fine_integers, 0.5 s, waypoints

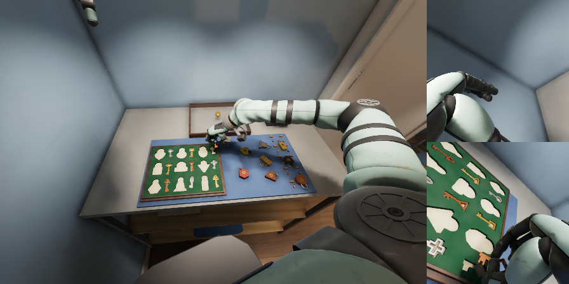R 488 -208 72, -1 0 -100, 54 84 0, 0, tips 15 30 90, 17 43 91, 6 37 55. L 479 27 515, 13 15 -98, -98 -10 -15, 81, tips 13 10 103, 18 -89 104, 3 -90 105. Base. Head -22 45. Camera 110 -32 564, 60 -27 -75, -38 -93 3
48754,-20821,7226,-8779,-30110,53,0,1465,3007,9023,1665,4293,9146,565,3657,5465,47930,2670,51528,-21985,19576,-6,8060,1271,1031,10332,1784,-8904,10426,341,-8954,10524,0,0,0,-3877,7802

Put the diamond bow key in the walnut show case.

49542,-20071,3594,-6025,-30815,37,0,1558,3331,8872,1680,3883,8892,563,3658,5455,47950,2671,51517,-21995,19585,-12,8060,1270,1031,10332,1784,-8904,10426,341,-8954,10524,4,2,3,-3873,7803
